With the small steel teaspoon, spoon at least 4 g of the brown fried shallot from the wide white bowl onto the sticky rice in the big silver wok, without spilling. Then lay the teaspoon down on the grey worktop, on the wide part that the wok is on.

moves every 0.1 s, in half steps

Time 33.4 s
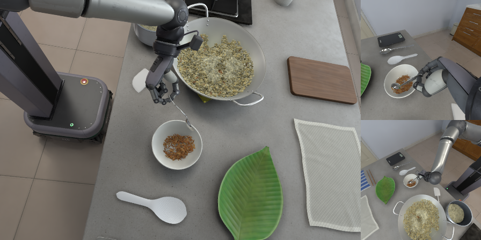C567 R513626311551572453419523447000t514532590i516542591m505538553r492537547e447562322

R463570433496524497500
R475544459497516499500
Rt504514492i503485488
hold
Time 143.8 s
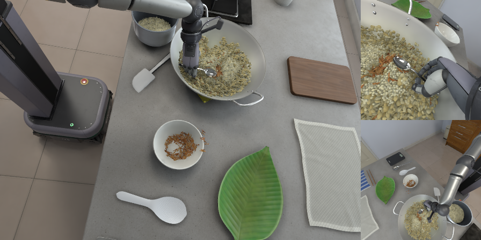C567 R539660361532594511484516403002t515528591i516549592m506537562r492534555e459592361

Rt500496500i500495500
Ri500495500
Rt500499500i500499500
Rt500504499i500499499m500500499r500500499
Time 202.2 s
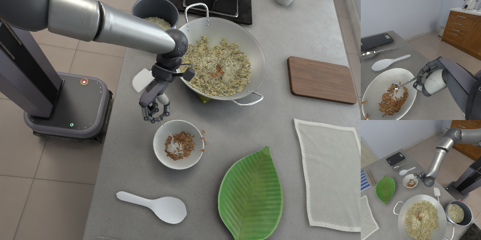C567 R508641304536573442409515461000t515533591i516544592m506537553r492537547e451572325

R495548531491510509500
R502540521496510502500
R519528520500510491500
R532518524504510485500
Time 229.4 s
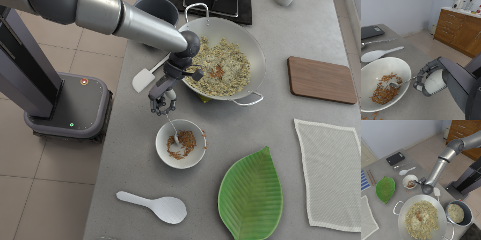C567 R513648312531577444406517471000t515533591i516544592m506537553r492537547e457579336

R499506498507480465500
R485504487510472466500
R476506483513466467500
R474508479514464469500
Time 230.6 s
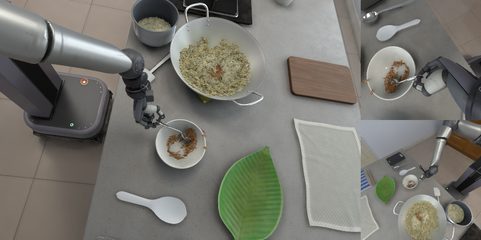C567 R509652306582555484444572459000t516533591i516543592m506537553r492537547e434564306

R496504497540506476500
R496504500540508478500
R496504500542510477500
R493500499541510475500
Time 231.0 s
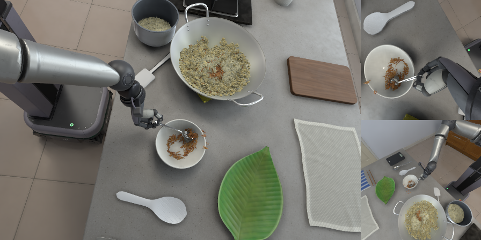C567 R509653306588547492453586479000t516533591i516543592m506537553r492537547e427567299

R492498497540510472500
R489496496537510471500
R488494495533510468500
R489494496529510464500
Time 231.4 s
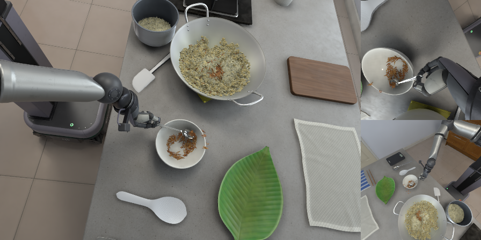C567 R508652305594534495466594501000t516533591i516543592m506537553r492537547e417573292

R490494498525510461500
R491494500519512457500
R492490502512512456500
R494482501502512459500t503515491i504485488
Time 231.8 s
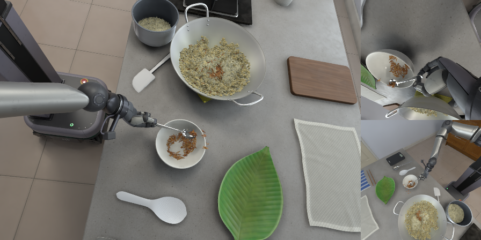C567 R507651304599513492488598515000t516533591i516543592m506537553r492537547e407583287

R497476499498512463500
R500478500497508475500
R500486500497504486500
hold
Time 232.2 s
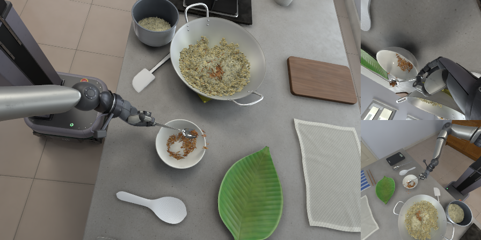C567 R506648304599497487505599514000t516533591i516543592m506537553r492537547e403587286

hold
hold
hold
hold
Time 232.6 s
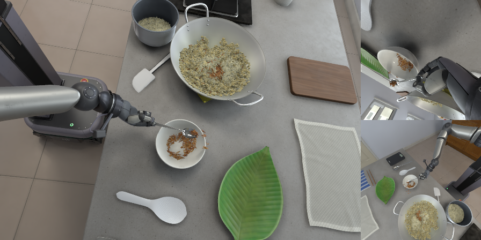C567 R506647304599496487505599514000t516533591i516543592m506537553r492537547e403588286

hold
hold
hold
hold
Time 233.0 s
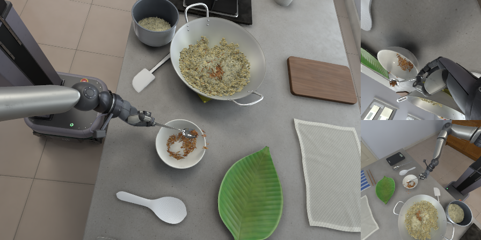C567 R506647304599496487505599514000t516533591i516543592m506537553r492537547e403588286

hold
hold
hold
hold
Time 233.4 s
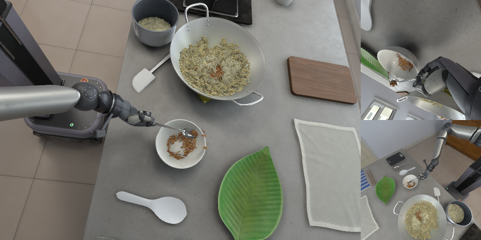C567 R506647304599496487505599514000t516533591i516543592m506537553r492537547e403588286

hold
hold
hold
hold
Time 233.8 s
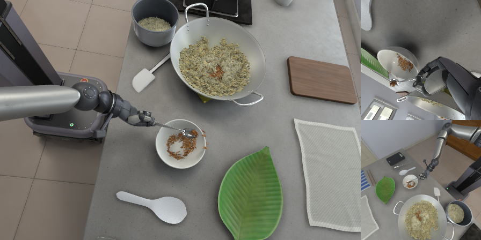C567 R506647304599496487505599514000t516533591i516543592m506537553r492537547e403588286

hold
hold
hold
hold
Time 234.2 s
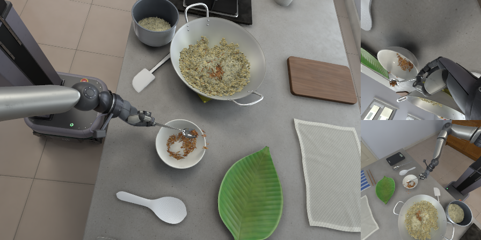C567 R506647304599496487505599514000t516533591i516543592m506537553r492537547e403588286

Rt502515491
hold
hold
hold
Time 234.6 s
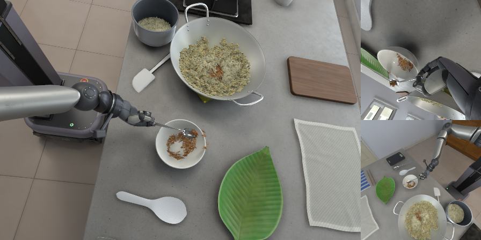C567 R506647304599496487505599514000t516533591i516543592m506537553r492537547e403588286

hold
hold
hold
hold
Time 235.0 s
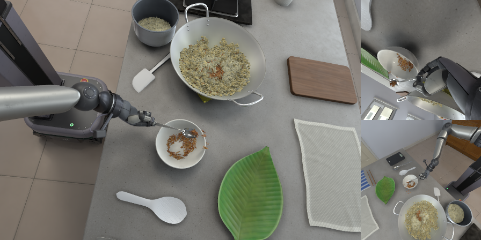C567 R506647304599496487505599514000t516533591i516543592m506537553r492537547e403588286

hold
hold
hold
hold
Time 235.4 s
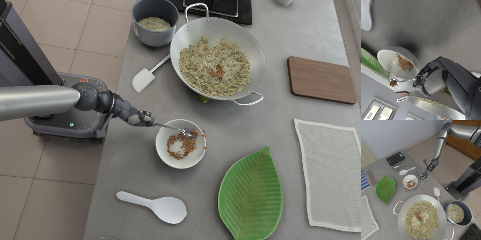C567 R506647304599496487505599514000t516533591i516543592m506537553r492537547e403588286

hold
hold
hold
hold
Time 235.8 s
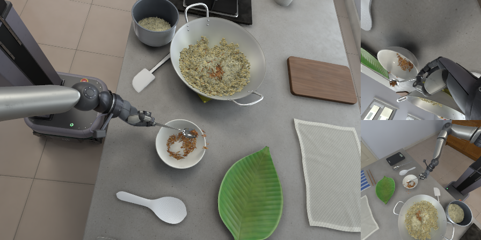C567 R506647304599496487505599514000t516533591i516543592m506537553r492537547e403588286

hold
hold
hold
hold
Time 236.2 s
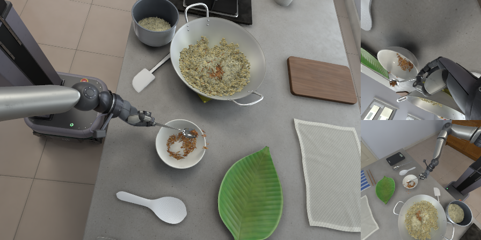C567 R506647304599496487505599514000t516533591i516543592m506537553r492537547e403588286

hold
hold
hold
R505492515499500498500
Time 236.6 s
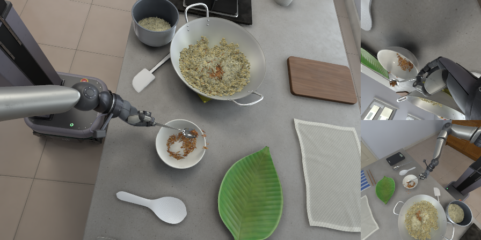C567 R506647304599496487505599514000t516533591i516543592m506537553r492537547e403588286

R510484531498498496500
R519474548500496496500t501515491i504485487
R523468560500494496500
R527464569499494494500
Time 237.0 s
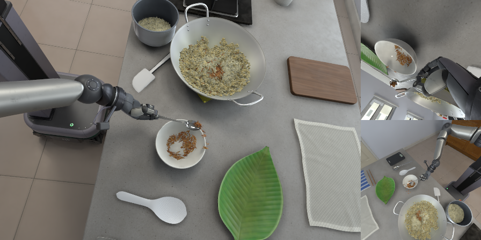C567 R509644310599495489507599514000t516533591i516543592m506537553r492537547e406587287

R529462573499494494500
R532464580498492496500
R533468586498492501500
R536470592495492504500
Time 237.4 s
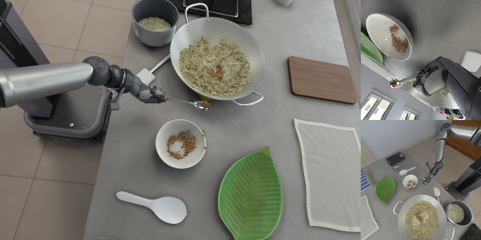C567 R514639322599492493509599513000t516533591i516543592m506537553r492537547e414584289

R536472596495492507500
R538474600495492509500
R538474600495492512500
R537476598492490515500
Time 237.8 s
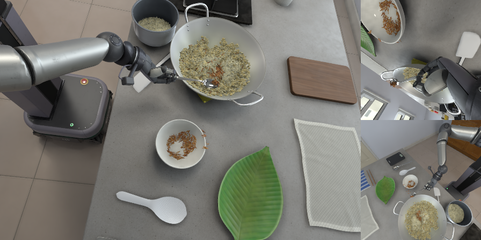C567 R520635338600497497504599511000t516533591i516543592m506537553r492537547e426579296

R535478594488490521500
R533482586481490534500
R532486578473490544500
R533486573466488554500
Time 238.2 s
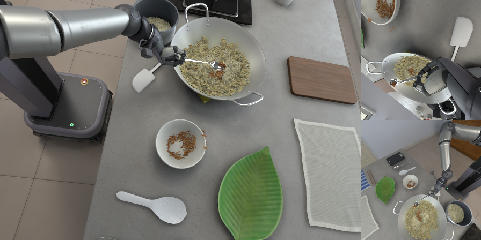C567 R525633350600509502491599504000t516533591i516543592m506537553r492537547e438570308

R533488568464488558500
R530488561462484559500
R526490549458480556500
R519490531454474551500
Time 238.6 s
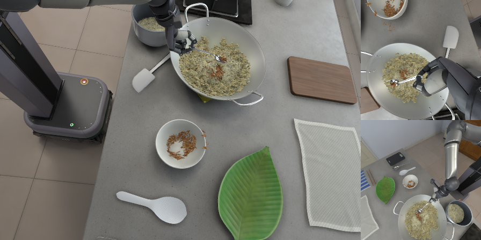C567 R531632361590543503459588478000t516533591i516543592m506537553r492537547e449562326

R513490514452470548500
R512490503450466544500
R513490500450464542500
R516492501449464541500
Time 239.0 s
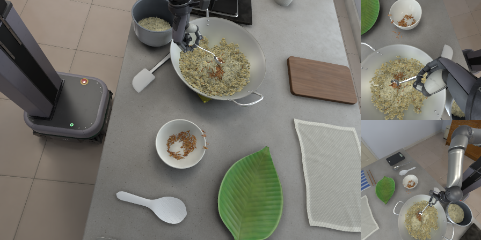C567 R533631362575566503445565448000t516533591i516543592m506537553r492537547e454565338

R519492502449464541500
R521494506449464541500
R521494507452466539500
R518490509460472533500
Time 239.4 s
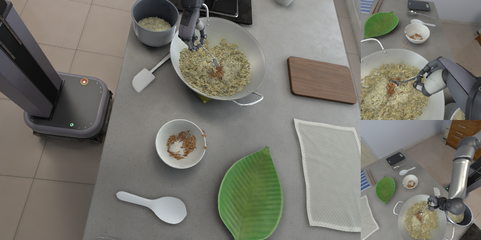C567 R536631362559581495447534423000t516533591i516543592m506537553r492537547e458571353

R512486505472478525500
R503480496481488516500
R494470483489498510500
R479454457495512503500
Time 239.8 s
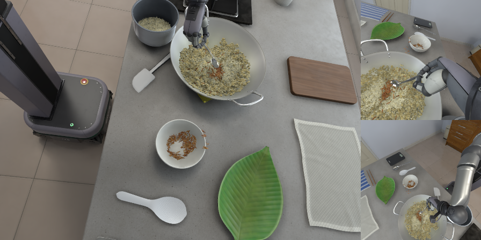C567 R537629362549586489451517415000t515533591i516543592m506537553r492537547e459576361

R464440431498524496500t500515491i504484487
R450438407498532492500
R441446393500536491500
R439466385498538492500
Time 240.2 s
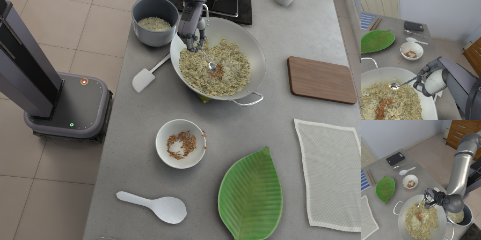C567 R531620349549585481439518423000t514533591i516543592m506537553r492537547e456565349

R439486381498536492500
R440500378497536495500
R442510377497534495500
R444528381496534495500
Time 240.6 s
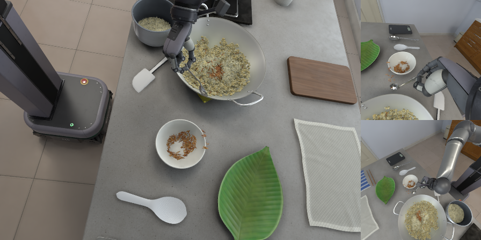C567 R522618328548583470426520436000t514533591i516543592m506537553r492537547e451560334

R447548388496534495500
R452570397496534495500
R457582403496534495500
R463580416496528497500
